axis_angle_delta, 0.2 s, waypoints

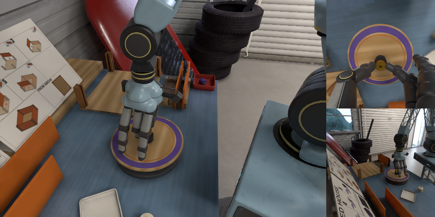R 461 95 929, 0 0 -100, -14 99 0, 24, tips 0 -25 176, 30 95 177, 0 23 178, -30 96 176. Camera 188 466 1383, 39 -67 -64, -86 -51 0

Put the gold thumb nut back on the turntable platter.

position: 0.1 -0.1 0.0; rotation: 0.00 0.00 -1.00 23.5; gripper: 0.9; thumb: 0.0 0.6 -0.3; index: 0.0 0.0 0.0; middle: 0.0 -1.1 -0.3; ring: 0.0 0.0 0.0
